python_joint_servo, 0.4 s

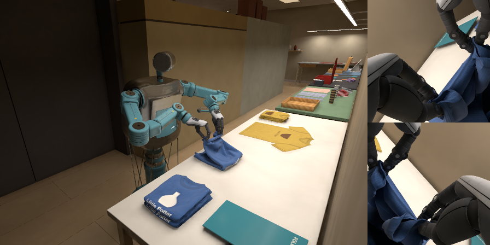R joints 81 34 -81 135 20 -87 77, 485 -46 932, 33 11 -94, 90 27 35, 0, tips 14 45 122, 22 55 125, 3 54 125. L joints 79 48 -76 132 31 -62 58, 501 75 932, 29 -19 -94, -79 50 -35, 0, tips 16 -36 125, 22 -51 126, 7 -50 126. Torso joints 228. Base. Camera 1074 -951 1413, -60 73 -34, 78 63 -1
right.servo_j([1.418, 0.599, -1.415, 2.351, 0.346, -1.524, 1.347])
right.gripper.move(0.000)
right.move_thumb(0.014, 0.045, 0.122)
right.move_index(0.022, 0.055, 0.125)
right.move_middle(0.003, 0.054, 0.125)
left.servo_j([1.376, 0.835, -1.320, 2.300, 0.541, -1.073, 1.008])
left.gripper.move(0.000)
left.move_thumb(0.016, -0.036, 0.125)
left.move_index(0.022, -0.051, 0.126)
left.move_middle(0.007, -0.050, 0.126)
torso.move(0.228)
base.move(0.000, 0.000, 0.000)

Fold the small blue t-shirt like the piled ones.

right.servo_j([1.414, 0.600, -1.421, 2.352, 0.337, -1.523, 1.344])
right.move_thumb(0.019, 0.070, 0.109)
right.move_index(0.020, 0.036, 0.116)
right.move_middle(0.004, 0.043, 0.119)
left.servo_j([1.367, 0.838, -1.320, 2.302, 0.528, -1.067, 1.012])
left.move_thumb(0.019, -0.071, 0.109)
left.move_index(0.018, -0.028, 0.114)
left.move_middle(0.005, -0.038, 0.119)
